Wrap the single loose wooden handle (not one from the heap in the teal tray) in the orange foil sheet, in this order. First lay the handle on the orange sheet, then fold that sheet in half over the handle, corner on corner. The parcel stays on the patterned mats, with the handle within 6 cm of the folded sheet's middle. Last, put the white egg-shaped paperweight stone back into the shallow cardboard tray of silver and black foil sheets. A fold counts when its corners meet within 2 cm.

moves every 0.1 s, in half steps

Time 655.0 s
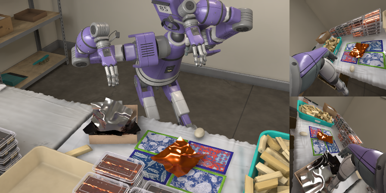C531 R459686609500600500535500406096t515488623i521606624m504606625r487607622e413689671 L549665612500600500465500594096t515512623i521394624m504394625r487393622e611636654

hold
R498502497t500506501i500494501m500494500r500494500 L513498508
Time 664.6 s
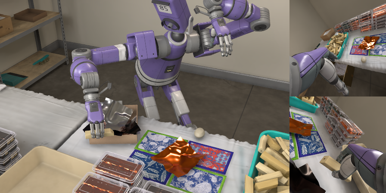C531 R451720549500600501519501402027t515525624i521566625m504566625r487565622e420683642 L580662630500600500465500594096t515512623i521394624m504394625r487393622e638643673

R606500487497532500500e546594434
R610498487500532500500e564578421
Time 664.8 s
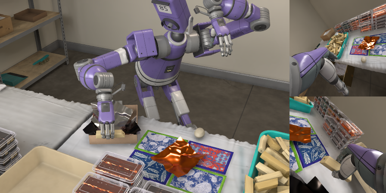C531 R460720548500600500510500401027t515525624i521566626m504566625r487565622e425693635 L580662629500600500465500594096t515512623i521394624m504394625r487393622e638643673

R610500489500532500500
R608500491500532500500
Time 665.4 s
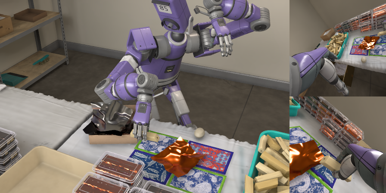C531 R499719545500600500471500404027t515525624i521566626m504566625r487565622e454707611 L580662629500600500465500594096t515512623i521394624m504394625r487393622e638643673

R610500489498532501500
R608502491500530500500e611488459
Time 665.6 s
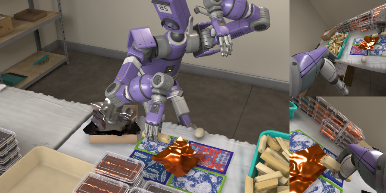C531 R511719544500600500459500409027t515525624i521566626m504566625r487565622e467707605 L580662629500600500465500594096t515512623i521394624m504394625r487393622e638643673

R605508493500530500500e594464466
R602516492500530500500e588454473
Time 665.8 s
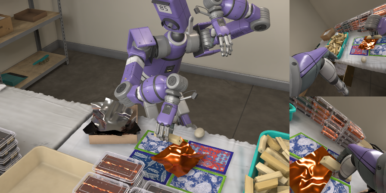C531 R523720543500600500449500414027t515525624i521566626m504566625r487565622e478704602 L580662629500600500465500594096t515512623i521394624m504394625r487393622e638643673

R580530493500524500500e575476485
R557544494499518498500e561506497
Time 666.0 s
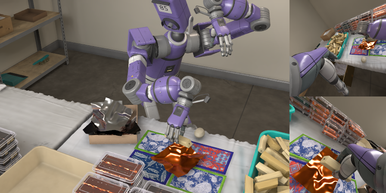C531 R532723542499600500440500420027t515525624i521566626m504566625r487565622e487700600 L580662630500600500465500594096t515512623i521394624m504394625r487393622e638643673

R537548496499512498500e538516503
R520540498500508500500
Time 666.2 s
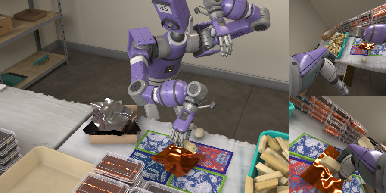C531 R536728541500600500436500423027t515525624i521566626m504566625r487565622e491702600 L580662629500600500465500594096t515512623i521394624m504394625r487393622e638643673

R509526499500504500500
Rt498520494r501496499
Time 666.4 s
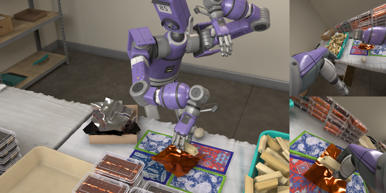C531 R537731541500600500435500424027t515525624i521566626m504566625r487565622e493703601 L580662629500600500465500594096t515512623i521394624m504394625r487393622e638643673

hold
hold
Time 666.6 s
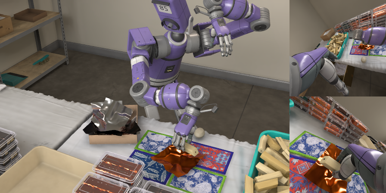C531 R538732541500600500435500424027t515524624i521566626m504566625r487565622e493703601 L580662630500600500465500594096t515512623i521394624m504394625r487393622e638643673

R500520500
R500540500
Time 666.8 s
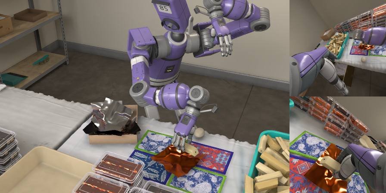C531 R538732541500600500435500424027t514524624i521566625m504566625r488566622e493704601 L580662630500600500465500594096t515512623i521394624m504394625r487393622e638643673

R500546500
R500544500
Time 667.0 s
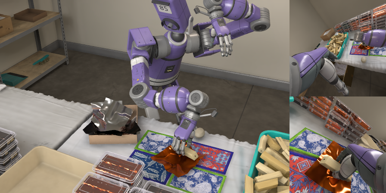C531 R538738541500600500435500424027t514524624i521566625m504566625r488566622e492707602 L580662629500600500465500594096t515512623i521394624m504394625r487393622e638643673

R498538501
R500526500
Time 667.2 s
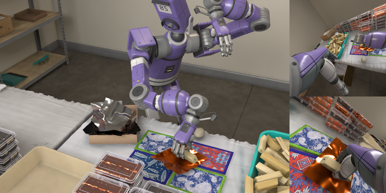C531 R538742541500600500435500424027t514524624i521566625m504566625r488566622e492709602 L580662629500600500465500594096t515512623i521394624m504394625r487393622e638643673

R500514500
hold
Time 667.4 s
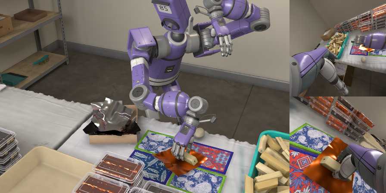C531 R537744541500600500435500424027t514524624i521566625m504566625r488566622e492710603 L580662629500600500465500594096t515512623i521394624m504394625r487393622e638643673

hold
Rt500521494
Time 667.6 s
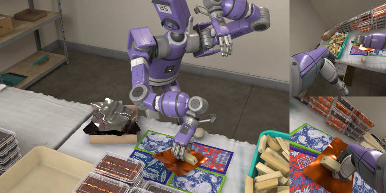C531 R538744541500600500435500424027t514524624i521566625m504566625r488566622e492710603 L580662630500600500465500594096t515512623i521394624m504394625r487393622e638643673

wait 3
R500502500t500517496i500491498m500495499r500497499
R500504500t500506499i500497500m500498500r500499500
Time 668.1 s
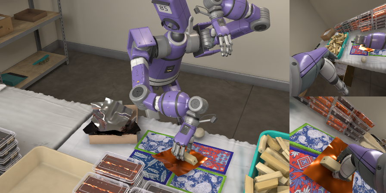C531 R538744541500600500435500424027t514524624i521566625m504566625r488566622e492710603 L580662630500600500465500594096t515512623i521394624m504394625r487393622e638643673

R500502500t500499500i500501500m500501500r500501500
R500498500t500499500r500501500
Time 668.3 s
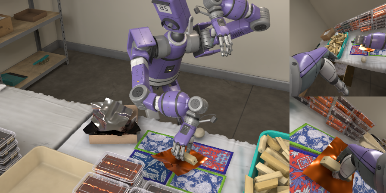C531 R537744541500600500435500424028t514524625i521567626m504567626r487566622e492710603 L580662630500600500465500594096t515512623i521394624m504394625r487393622e638643673

R500484500t500498500i500502500m500502500r500502500
R498464497t500498500i500502500m500503500r500503500
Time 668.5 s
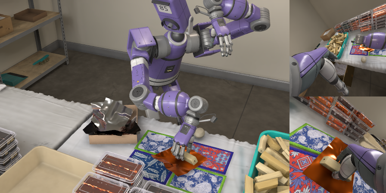C531 R537744541500600500435500424031t515522625i521568626m504567626r487567622e492709602 L580662629500600500465500594096t515512623i521394624m504394625r487393622e638643673

R490442485500502497500t500496500i500506500m500506500r500506500
R478430469503502493500t500491500i500511500m500511500r500510500
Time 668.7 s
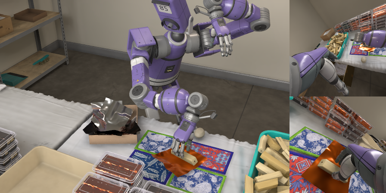C531 R537737540501600500435500424035t514520625i521570626m504570626r487570622e492706601 L580662630500600500465500594096t515512623i521394624m504394625r487393622e638643673

R460442445505504487500t500487500i500515500m500514500r500514500e486454488
R445466428505508482500t500484500i500516500m500516500r500516500e486458490
